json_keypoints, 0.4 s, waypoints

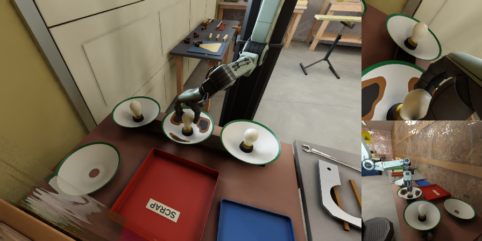R 482 -264 956, 1 0 -100, -35 -94 0, 62, tips 20 15 149, 31 97 150, 8 96 150, -13 48 79. Base. Camera 1023 -114 1460, -69 -23 -69, -32 95 -1
{"arm": {"points": [481.2, -263.3, 1075.9, 496.5, -225.2, 955.9, 467.6, -302.4, 955.9], "thumb": [19.8, 15.1, 148.7], "index": [30.8, 97.0, 150.4], "middle": [8.4, 96.4, 150.1], "ring": [-13.5, 48.3, 79.3]}, "base": [0.0, 0.0, 0.000]}

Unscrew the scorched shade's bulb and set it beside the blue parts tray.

{"arm": {"points": [483.2, -263.6, 1075.9, 506.9, -238.8, 955.9, 457.9, -287.6, 956.0], "thumb": [19.9, 21.4, 148.7], "index": [30.8, 88.5, 150.4], "middle": [8.4, 87.8, 150.1], "ring": [-13.5, 48.3, 79.4]}, "base": [0.2, 0.0, 0.000]}
